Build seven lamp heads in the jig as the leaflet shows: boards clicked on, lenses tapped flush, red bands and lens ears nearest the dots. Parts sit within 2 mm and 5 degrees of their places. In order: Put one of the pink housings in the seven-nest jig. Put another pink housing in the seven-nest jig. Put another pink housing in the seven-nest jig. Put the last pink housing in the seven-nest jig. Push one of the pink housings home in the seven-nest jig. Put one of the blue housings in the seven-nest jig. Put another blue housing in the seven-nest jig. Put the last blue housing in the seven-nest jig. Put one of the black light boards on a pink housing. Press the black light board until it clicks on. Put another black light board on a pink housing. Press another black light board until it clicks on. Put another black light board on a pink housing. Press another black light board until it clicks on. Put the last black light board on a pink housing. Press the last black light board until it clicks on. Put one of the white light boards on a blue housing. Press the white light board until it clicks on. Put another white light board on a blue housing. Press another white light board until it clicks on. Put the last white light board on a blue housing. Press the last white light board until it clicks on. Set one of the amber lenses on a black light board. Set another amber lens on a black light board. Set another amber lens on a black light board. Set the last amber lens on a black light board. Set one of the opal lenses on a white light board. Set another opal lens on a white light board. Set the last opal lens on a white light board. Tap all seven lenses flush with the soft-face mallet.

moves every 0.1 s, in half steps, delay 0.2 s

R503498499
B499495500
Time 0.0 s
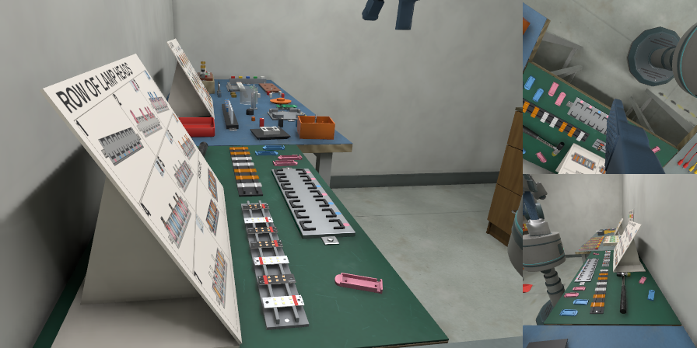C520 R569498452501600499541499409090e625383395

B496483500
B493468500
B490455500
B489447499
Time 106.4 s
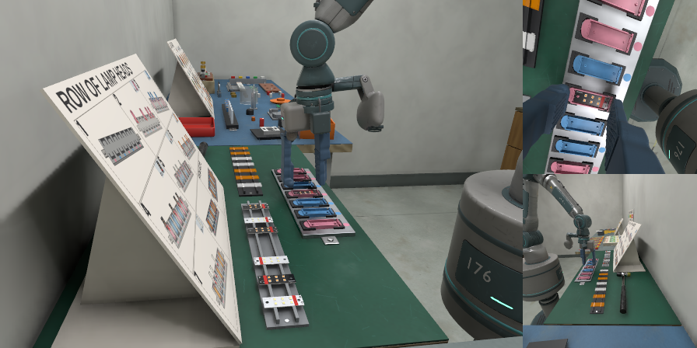C520 R530569424512599502598488514049e588436415

R471502507560494524500
R471500505555494525500
R477498503544494520500
R488504502526496514500
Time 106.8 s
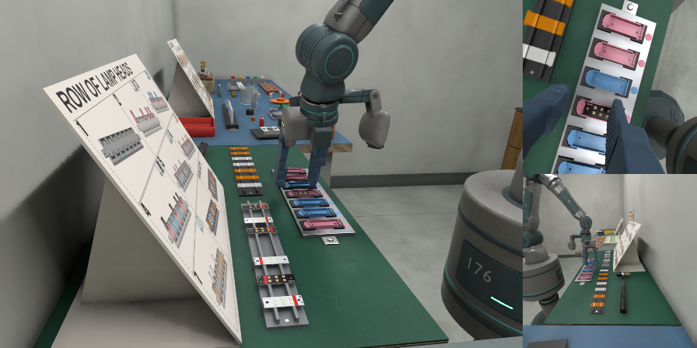C520 R525569426498594535599497514049e588436408

R496516499
R502524500
R502526500
R502520500
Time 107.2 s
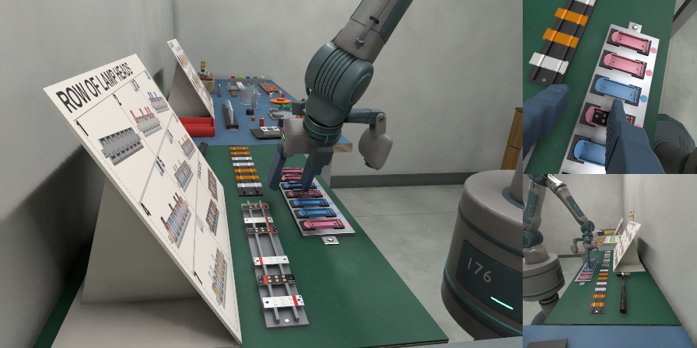C520 R522572426490587549599503516049e585438402

hold
R502506500
R502488500
R502482500
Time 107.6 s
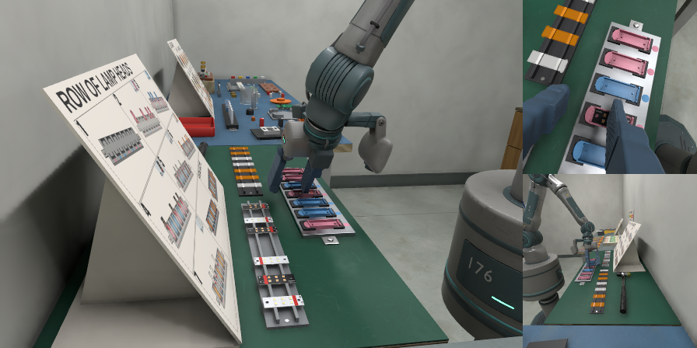C520 R522572426490586549599503516049e583439402

R504484503500500500500
hold
hold
R500482498
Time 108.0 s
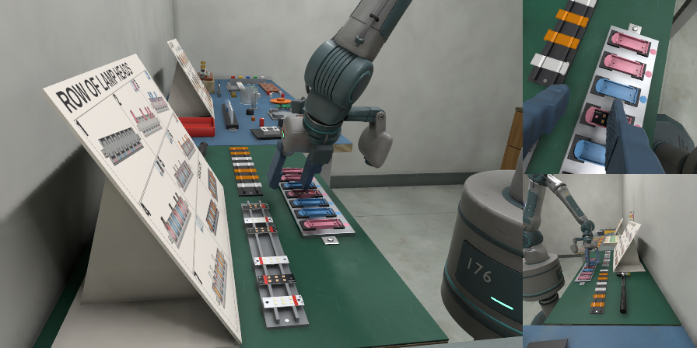C520 R522570427490587549599502516049e585438402

R497468493496502497505
R478472472478506486500
R456488448459508475500
R432500425443508463500
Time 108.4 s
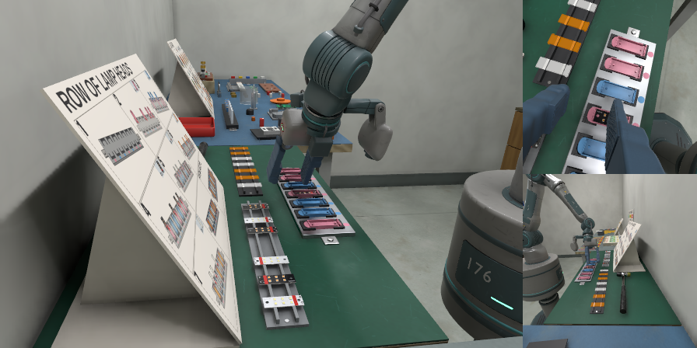C520 R522566425492588547599501515049e587437403

R426504416436506461500
R443512435451504472500
R471518465471502485500
R495512486
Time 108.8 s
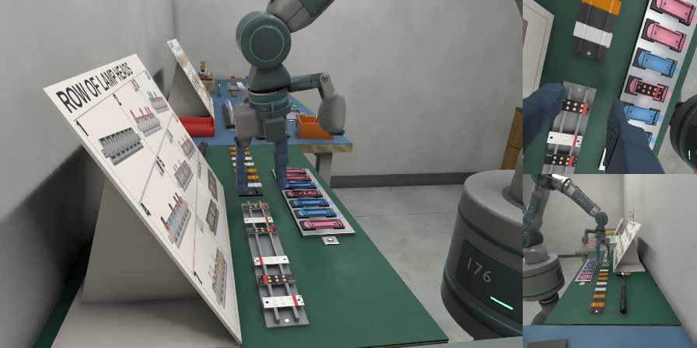C520 R507567410519598508597480513054e572447407

hold
R502498498
hold
R500500500
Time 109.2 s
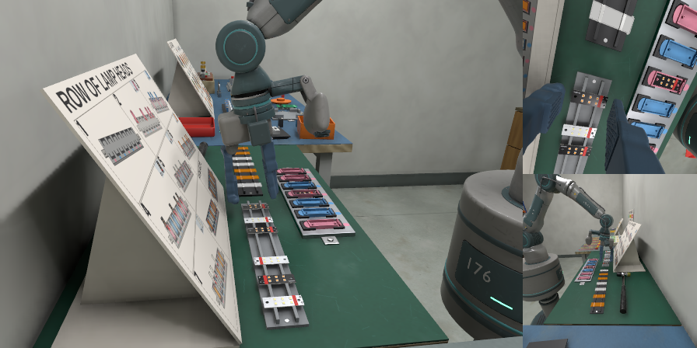C520 R506569408521598503597479514054e569449408

R502508500
R502516498
R502522498
R502520498
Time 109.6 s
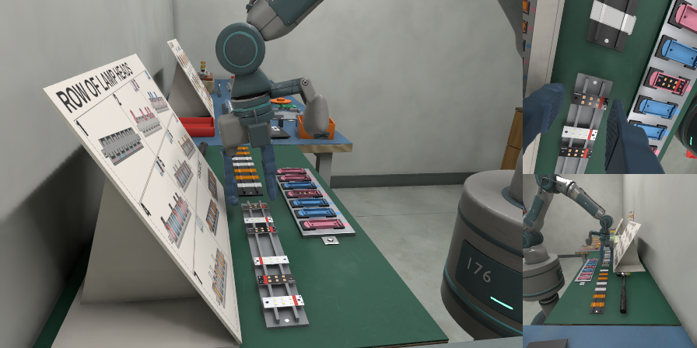C520 R506570408521598503597479514054e569449408

R504512500
hold
hold
R502498498498500500490
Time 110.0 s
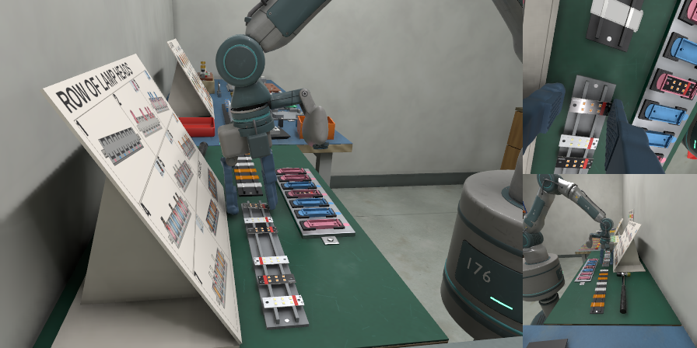C520 R506574408521598503597479514054e567451408

hold
R502498500500500500500
R502496500
hold
